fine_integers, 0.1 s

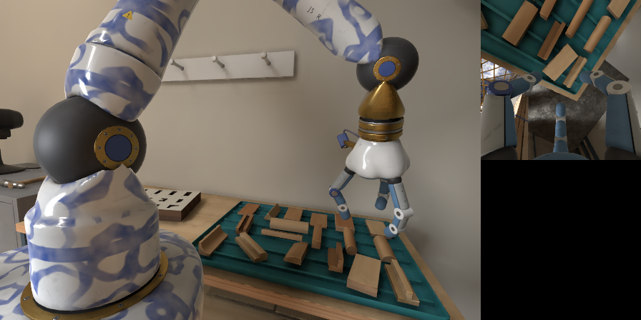R 326 -340 159, 28 -6 -96, 4 -100 8, 69, tips 0 -42 147, 37 21 147, -36 21 147. Base. Camera -145 -261 314, 93 35 -15, 35 -93 3
32574,-34040,15939,30389,784,4396,6854,0,-4220,14676,3683,2123,14680,-3650,2097,14681,0,0,0

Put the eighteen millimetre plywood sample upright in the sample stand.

31779,-33714,14287,30874,-3613,2916,6886,0,-4180,14654,3723,2159,14646,-3629,2154,14645,-17,5,-2
